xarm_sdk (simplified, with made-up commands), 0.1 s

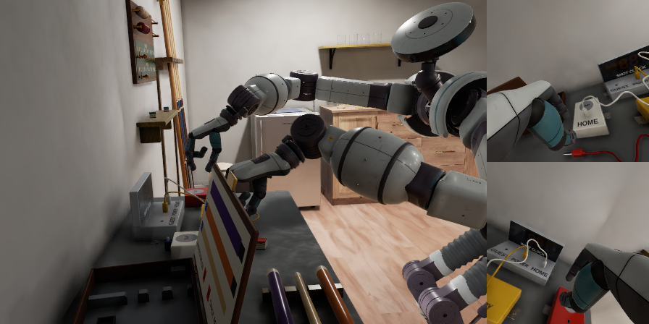R 896 66 139, 14 14 -98, 99 8 15, 14, tips 21 34 153, 23 82 155, 9 54 92. L 752 462 107, 32 -1 -95, -86 -41 -29, 14, tips 21 -34 153, 23 -82 155, 9 -55 92. Base. Camera 652 1478 441, 7 -98 -20, -100 -7 -4
right.set_servo_cartesian([896.3, 65.9, 139.4, 171.3, -7.2, 95.9])
right.set_gripper_position(98)
right.move_thumb(21.0, 34.2, 153.0)
right.move_index(22.9, 82.4, 154.5)
right.move_middle(8.6, 54.2, 92.4)
left.set_servo_cartesian([751.8, 461.8, 106.9, -163.1, -8.2, -67.0])
left.set_gripper_position(100)
left.move_thumb(21.1, -33.9, 153.2)
left.move_index(22.9, -82.0, 155.0)
left.move_middle(8.8, -54.6, 92.4)
base.move(0.0, 0.0, 0.0)

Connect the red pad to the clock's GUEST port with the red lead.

right.set_servo_cartesian([878.8, 53.5, 135.5, 171.3, 0.4, 98.4])
right.set_gripper_position(93)
right.move_thumb(20.8, 34.2, 152.6)
right.move_index(22.8, 82.1, 154.5)
right.move_middle(8.6, 53.9, 92.1)
left.set_servo_cartesian([747.9, 461.5, 110.5, -163.3, 1.2, -69.6])
left.set_gripper_position(99)
left.move_thumb(21.1, -33.8, 153.0)
left.move_index(22.9, -82.4, 154.7)
left.move_middle(8.7, -54.7, 92.6)
base.move(0.0, 0.1, 0.0)
